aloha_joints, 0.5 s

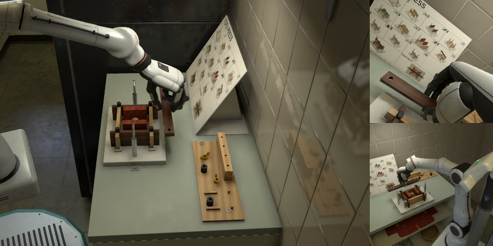R joints 10 3 108 -17 37 5, 647 -91 115, 2 2 -100, 95 -31 1, 25, tips 21 40 176, 34 86 178, 9 86 177, -14 59 80, -31 59 73. Torso joints 404. Base. Camera 204 -1141 950, 34 70 -62, 91 -41 3
[0.169, 0.050, 1.888, -0.293, 0.641, 0.081, 0.18, 0.021, 0.040, 0.176, 0.034, 0.086, 0.178, 0.009, 0.086, 0.177, -0.014, 0.059, 0.080, -0.031, 0.059, 0.073, 0.404, 0.000, 0.000, 0.000]

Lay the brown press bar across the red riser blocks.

[0.166, -0.237, 1.992, -0.350, 0.874, 0.024, 0.07, 0.023, 0.061, 0.170, 0.032, 0.077, 0.175, 0.009, 0.078, 0.174, -0.014, 0.062, 0.079, -0.031, 0.060, 0.073, 0.404, 0.000, 0.000, 0.000]
